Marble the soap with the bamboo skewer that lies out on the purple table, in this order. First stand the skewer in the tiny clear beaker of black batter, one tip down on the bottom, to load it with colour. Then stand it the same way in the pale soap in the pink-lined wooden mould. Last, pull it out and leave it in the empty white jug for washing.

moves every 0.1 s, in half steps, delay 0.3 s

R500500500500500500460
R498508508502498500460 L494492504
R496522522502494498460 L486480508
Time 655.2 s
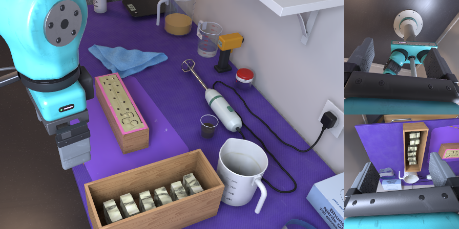C542 R470598344500600499448500585094 L397600434500600500553500415094

R491538540504490496461 L478468514
R487554554508484496500 L474460517
R485564566512478496500 L472456519
R484568570514474494500 L472456519
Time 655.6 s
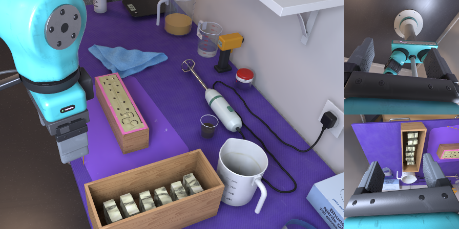C542 R469602348501600501444499583065 L394596435500600500553500415094

R484568572516472492500 L472456519
R483564568516470492500 L472458517
R483564566516470494500 L476464515
R485560564516470494500 L482472512
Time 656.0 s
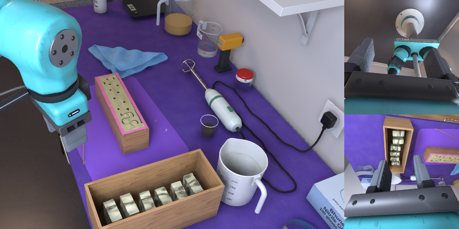C542 R465617363504599511430495571044 L388586439500600500553500415094

R487558564518470492500 L488484508
R487556560518470492500
R485558560516468492500
R485558558516468492500 L500500500
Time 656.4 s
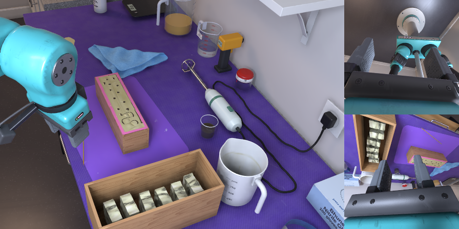C542 R462629376504597522417491555044 L384580442500600500553500415094

R485558558516470492500
R487558558518470492500
R485562560518470492500
R485564560516470492500
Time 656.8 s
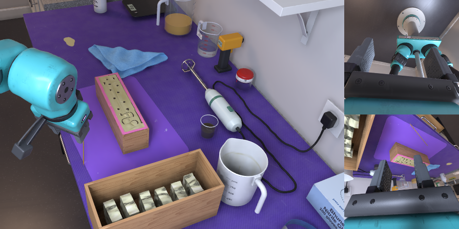C542 R459643390503593536405491530044 L383580442500600500553500415094

R485568562516470492500
R485572562516470494500
R485578562514472494500
R485582558514474494500
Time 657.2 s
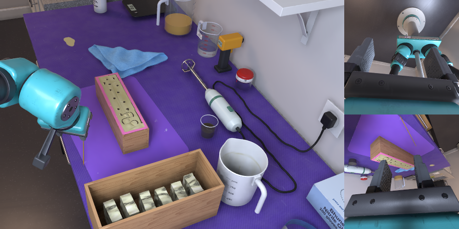C542 R456655401499589546401494509044 L383580442500600500553500415094

R487584552512478494500
R489584544508486496500
R491582532504492498500
R496574518
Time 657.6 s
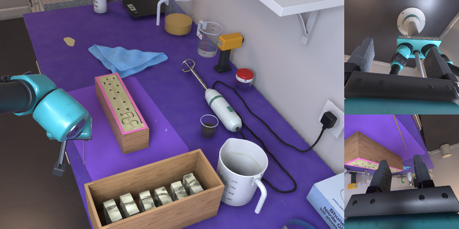C542 R452675416492583555401499487044 L383580442500600500553500415094

R498558508
R500542502
R500526500
hold
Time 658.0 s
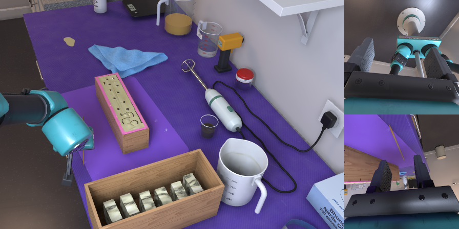C542 R450691420490582556401500483044 L383580442500600500553500415094

R500502500
hold
hold
R500502502
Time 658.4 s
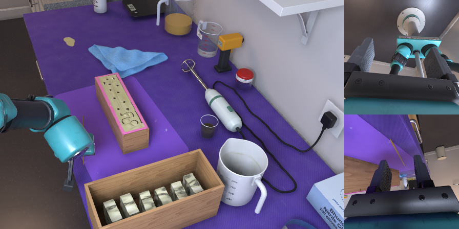C542 R451694420491582556401500483044 L383580442500600500553500415094

R502504504
R502506506
R502506506
R502506506
R502506506
R502508506
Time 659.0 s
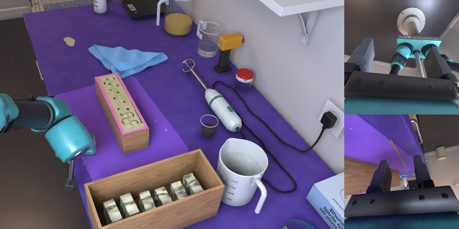C542 R451695421490582556401500483044 L383580442500600500553500415094

R502508506
R504508506
R502506508
R502508506
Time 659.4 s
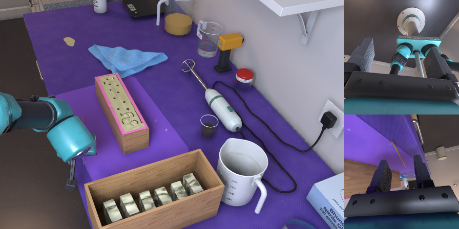C542 R451697423490582556401500483044 L383580442500600500553500415094

R502508504502500500500
R502508504
R500508504
R500510502
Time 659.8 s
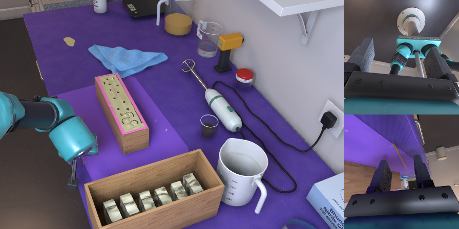C542 R452699424490582556401500483044 L383580442500600500553500415094

R502510500
R500510500
R500510500
R500510500
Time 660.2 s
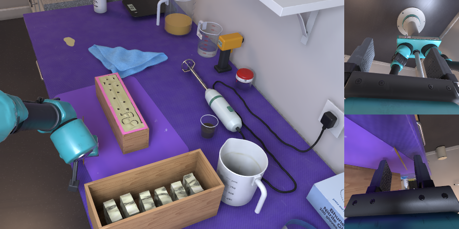C542 R452700424490582557401500483044 L383580442500600500553500415094

R500500500
hold
hold
hold
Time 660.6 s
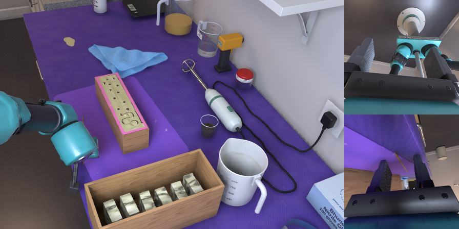C542 R452702424491581557401500483043 L383580442500600500553500415094

hold
hold
R500500500500500500460
R500500500500500500460
R500500500500500500461
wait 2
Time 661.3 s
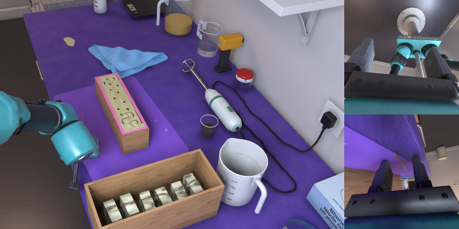C542 R452702424491582557401500483030 L383580442500600500553500415094

hold
hold
hold
hold
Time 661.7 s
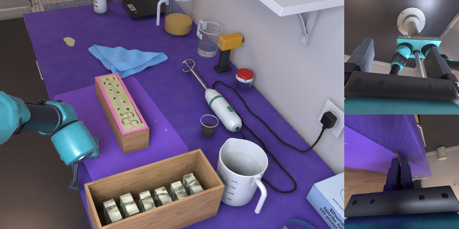C542 R452702424491582557401500483002 L383580442500600500553500415094

R500496498
R500490496
R502478494
R502468490
R502458486
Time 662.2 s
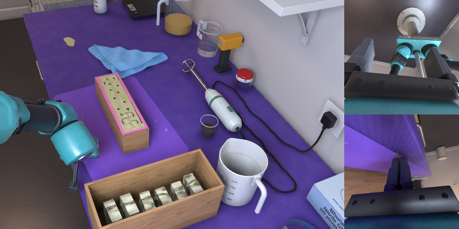C542 R452701424491582557401500483002 L383580442500600500553500415094

R502452484
R500456486
R502464488
R502478494
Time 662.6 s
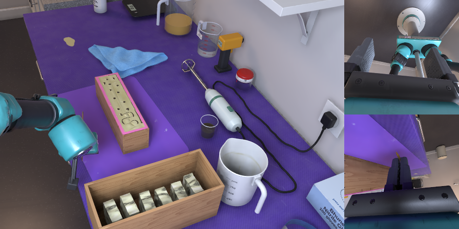C542 R453692421491582557401500483002 L383580442500600500553500415094

hold
hold
hold
R510474502498498496500
